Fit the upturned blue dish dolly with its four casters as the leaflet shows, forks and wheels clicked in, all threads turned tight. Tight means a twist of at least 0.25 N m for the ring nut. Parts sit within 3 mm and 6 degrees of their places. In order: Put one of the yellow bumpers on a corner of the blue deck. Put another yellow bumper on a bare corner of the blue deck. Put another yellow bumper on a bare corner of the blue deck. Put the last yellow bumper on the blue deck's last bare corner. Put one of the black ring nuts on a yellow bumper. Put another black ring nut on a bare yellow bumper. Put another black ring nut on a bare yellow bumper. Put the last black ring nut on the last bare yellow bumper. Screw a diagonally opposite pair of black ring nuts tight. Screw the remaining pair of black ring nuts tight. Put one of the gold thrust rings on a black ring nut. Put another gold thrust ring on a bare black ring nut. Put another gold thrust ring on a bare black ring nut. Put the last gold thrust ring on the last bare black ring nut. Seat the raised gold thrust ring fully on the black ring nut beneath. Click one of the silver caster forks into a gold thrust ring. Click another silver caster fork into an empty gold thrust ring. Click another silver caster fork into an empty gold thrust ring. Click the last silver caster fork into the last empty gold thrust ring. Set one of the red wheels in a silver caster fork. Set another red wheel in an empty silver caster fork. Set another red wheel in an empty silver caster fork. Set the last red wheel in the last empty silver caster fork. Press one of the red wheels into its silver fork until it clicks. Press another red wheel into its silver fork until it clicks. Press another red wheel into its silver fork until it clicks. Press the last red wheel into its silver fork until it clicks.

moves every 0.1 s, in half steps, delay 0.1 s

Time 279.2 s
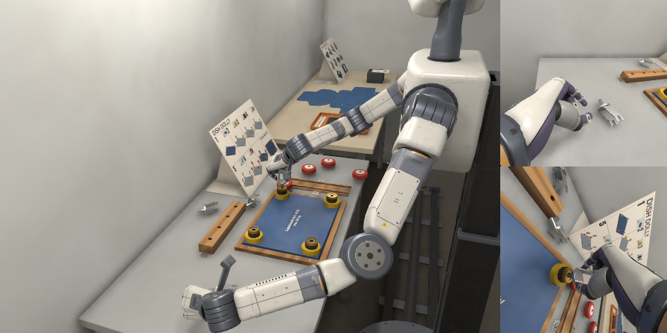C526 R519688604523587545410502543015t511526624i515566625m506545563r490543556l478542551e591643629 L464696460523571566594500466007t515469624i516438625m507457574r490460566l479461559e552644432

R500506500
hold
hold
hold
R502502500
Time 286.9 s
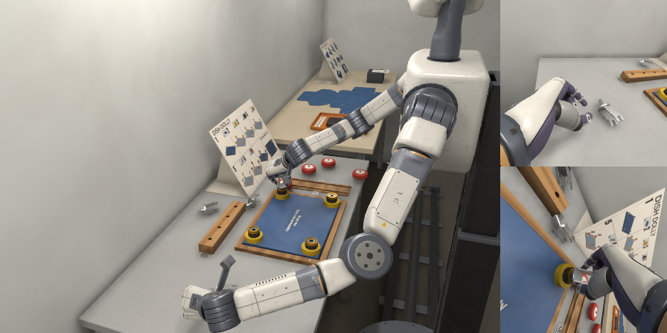C526 R519693605523587544410502542015t512525624i515565625m506545563r490543556l478542551e593645628 L464696460523571566594500466007t515469624i516438625m507457574r490460566l479461559e552644432

R500510502
R500510502
R502512500
hold
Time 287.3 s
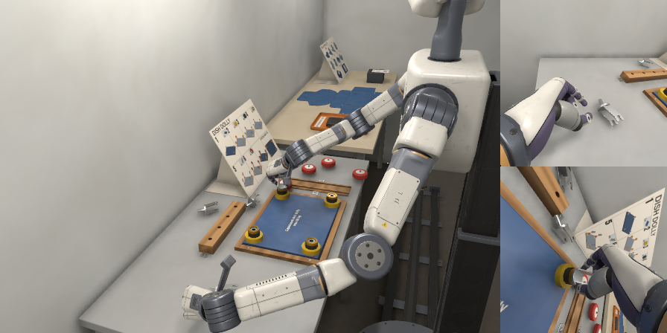C526 R519693605523587545410502543016t512524624i515565625m506545562r490543556l478542551e592645628 L464696460523571566594500466007t515469624i516438625m507457574r490460566l479461559e552644432

R502510502500502500500
R502508502502502500500
hold
hold
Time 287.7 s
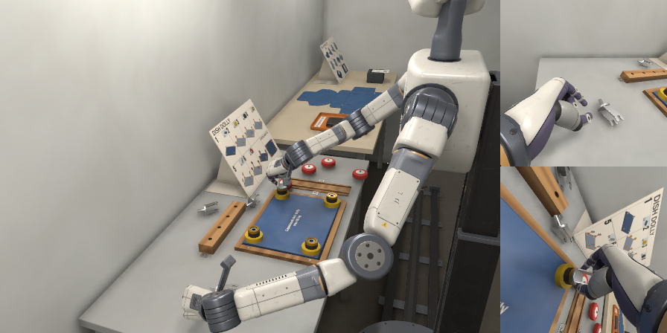C526 R519693605522586546410500543016t511524624i515565625m506545562r490543556l478542551e592645628 L464696460523571566594500466007t515469624i516438625m507457574r490460566l479461559e552644432

hold
hold
R498500502500500500500
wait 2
R500502500
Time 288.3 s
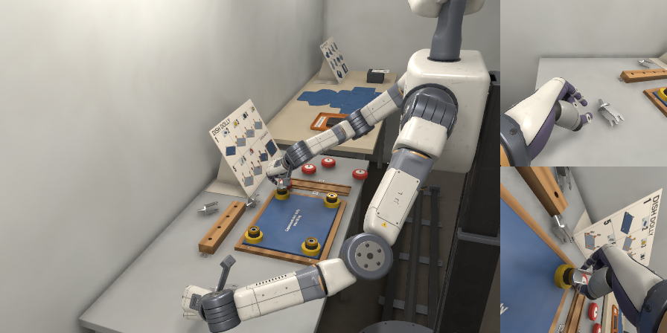C526 R519693605522586546410500543016t511524625i515564625m506545562r490543556l478542551e592645628 L464696460523571566594500466007t515469624i516438625m507457574r490460566l479461559e552644432

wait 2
R500504502500508500500
R500506502500518500500
R500510502500518498500
R500514502
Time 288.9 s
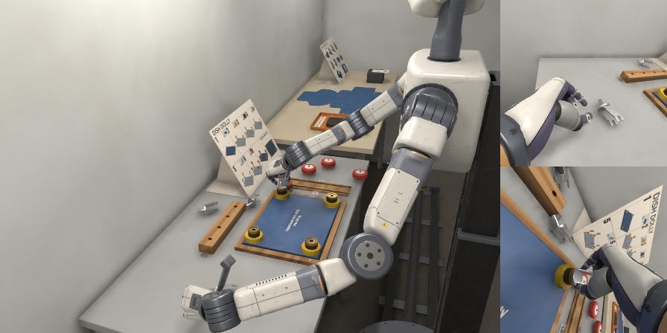C526 R519693605524586545412500548016t511524625i515564625m506545562r490543556l478542551e592646626 L464696460523571566594500466007t515469624i516438625m507457574r490460566l479461559e552644432

R500520502
R502524502t505519495i503484495
R502528502498500500500
R502530502t507520495i503483495
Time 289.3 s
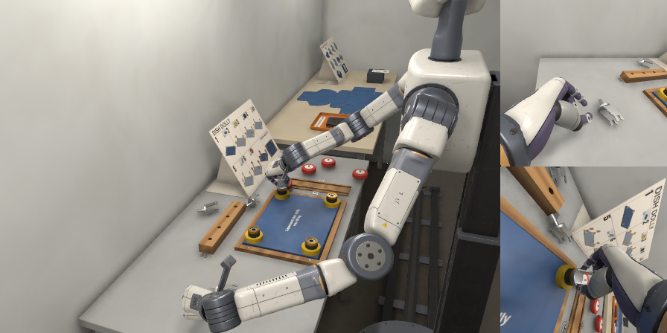C526 R518694605526586544414499552016t509524624i515564625m506545562r490543556l478542551e591646624 L464696460523571566594500466007t515469624i516438625m507457574r490460566l479461559e552644432

R502536502
R502540502
R504542502
hold
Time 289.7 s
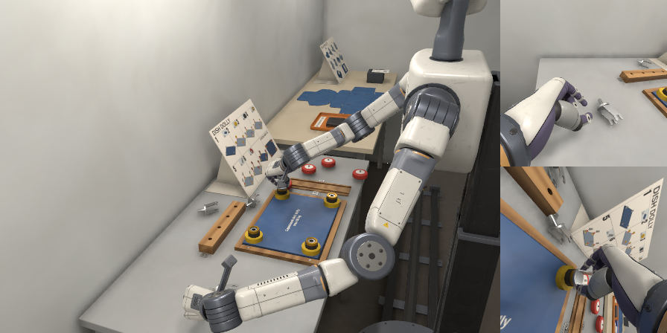C526 R518694605525586544415498552016t508523624i515563625m506545562r490543556l478542551e591646624 L465696460523571566594501466007t515469624i516438625m507457574r490460566l479461559e552644432

R504530502
R504514502
R504502502
R502492502
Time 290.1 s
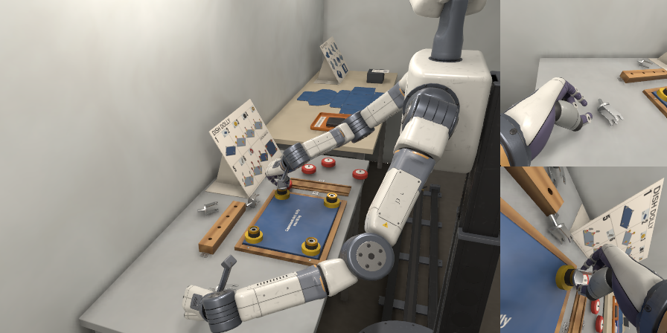C526 R518694605525586544414499552016t509524624i515564625m506545562r490543556l478542551e591646624 L464696460523571566594500466007t515469624i516438625m507457574r490460566l479461559e552645432

R502490500
hold
hold
hold
R500498500t503520495
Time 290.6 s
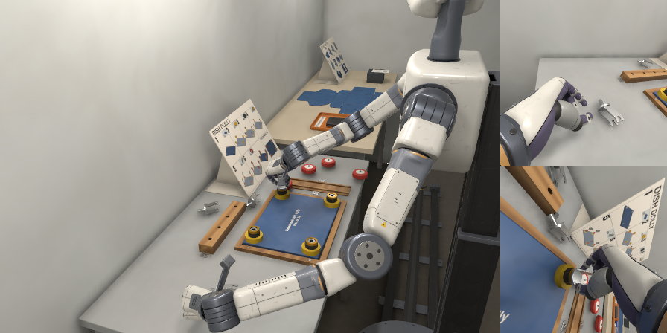C526 R519693605526586543414500551016t512523625i516564625m506545562r490543556l478542551e591646625 L464696460524571566594500466007t515469624i516438625m507457574r490460566l479461559e552644432

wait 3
Rt502519495i502484495 L502502504
R502498500500500500500t501509498i501492498 L501514524504502498500
Rt500499500i500501500 L503528547506502497500
R500500500t500497500i500502500 L506536557508502497500
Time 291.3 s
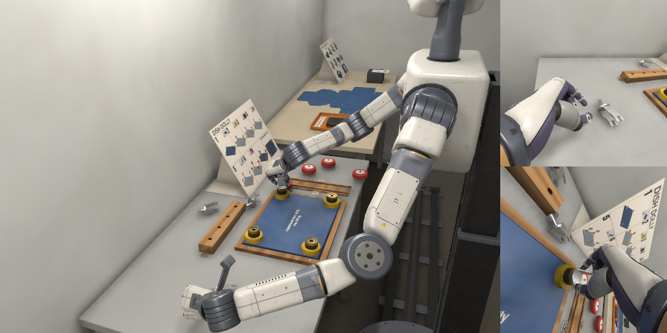C526 R519693605525586543414500551017t512523625i517564625m506545562r490543556l478542551e592646625 L464698463524570567594500466007t515469624i516438625m507457574r490460566l479461559e552646434

R498498496t500496500i500504500 L509536551
R489492473500502498500t501491500i499512500m500499503r500499502l500499502 L508530537
R477482449498502500500t502493500m500498507r500497504l500499503 L507524527
R461460446492500503500t503497500m500498508r500498506l501498506 L505514513
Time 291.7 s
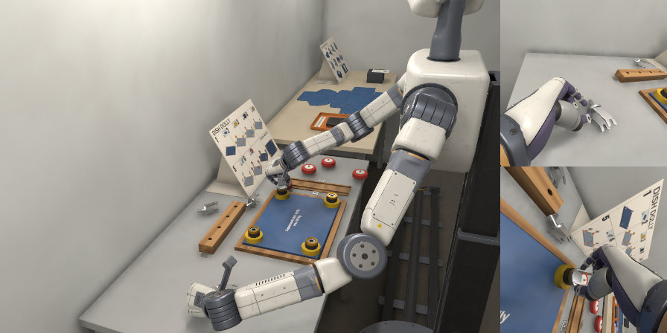C526 R518692604526586543414500551023t512519625i516569625m506545563r490543557l478542551e590646624 L465703471526568569594500465007t515469624i516438625m507457574r490460566l479461559e552649438

R460436462481498510500m500499507r500499503l500499504
R486412499468496517500m500500505r500500502
R523398531457494524500r500500502l500500502e554488582
R552398558447492529500t500501500m500501502e595490609
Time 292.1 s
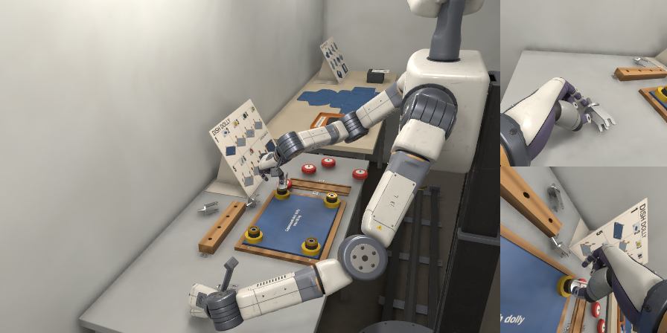C526 R511682596521592534414501551030t515515625i516577625m506543572r490540562l478540556e586645621 L466705473525568569594500465007t515469624i516438625m507457574r490460566l479461559e553650439

R563404567440492532500r500500502e625490612
R567424571434492533500r500500502l501500502e654490603 L500500500
R569448572430492535500r500500502e679484591
R571484572428492533500r500500502
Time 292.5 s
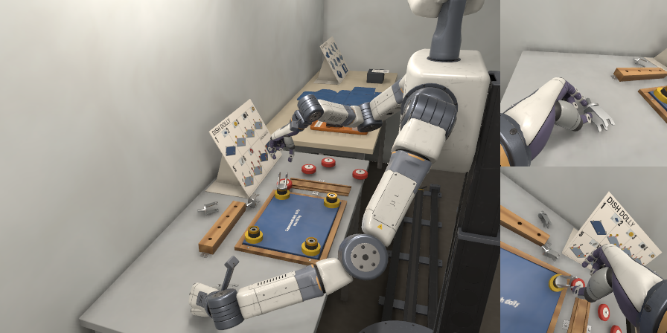C526 R521664606500600498411501546030t515516625i515577625m506544574r490540564l478540558e608643641 L466705473525568569594500465007t515469624i516438625m507457574r490460566l479461559e553650439

R569512570430492531500l500499501
R562536565437492528500
R550548556445494524500
R536548542456496519500
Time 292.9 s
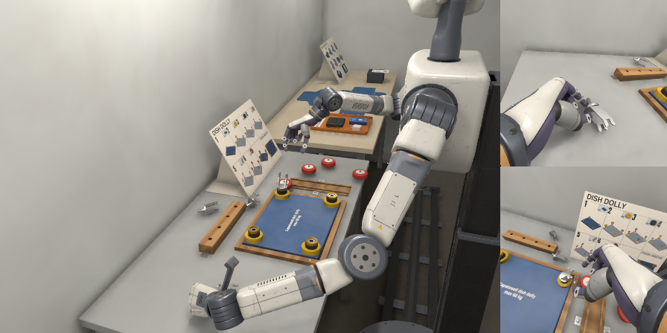C526 R534664617481587455408501540030t515516625i515577625m506544574r490540566l478539560e644636652 L466705473525568569594500465007t515469624i516438625m507457574r490460566l479461559e553650439

R525538531466498515500
R514522520
R507510509492500503500
hold
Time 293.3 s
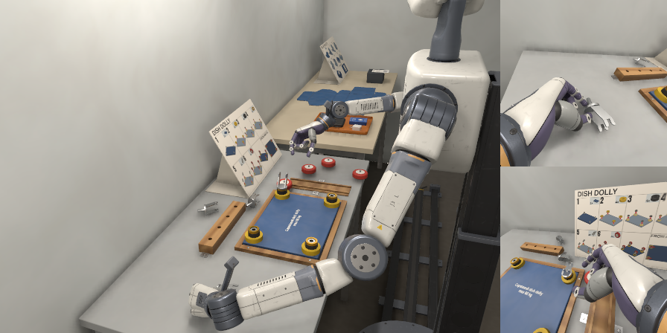C526 R539670623474572436407501538030t515516625i515577625m506544574r490540566l478539560e656630654 L466705473525568569594500465007t515469624i516438625m507457574r490460566l479461559e553650439

hold
hold
hold
Lt500496500i500504500
hold
